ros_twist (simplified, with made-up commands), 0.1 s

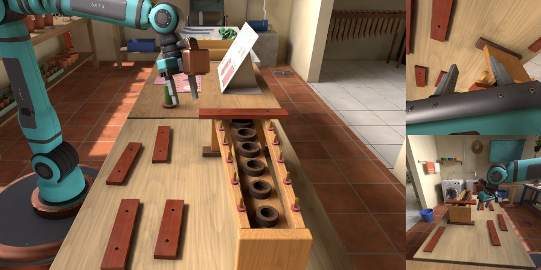R 593 -221 178, 19 -27 -94, 82 57 0, 60. Camera 582 -1049 506, 7 87 -48, 100 -8 0

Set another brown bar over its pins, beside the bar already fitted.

twist: {linear: {x: -0.091, y: 0.063, z: -0.097}, angular: {x: 0.01, y: 0.01, z: -0.73}}
gripper: {position: 0.060}
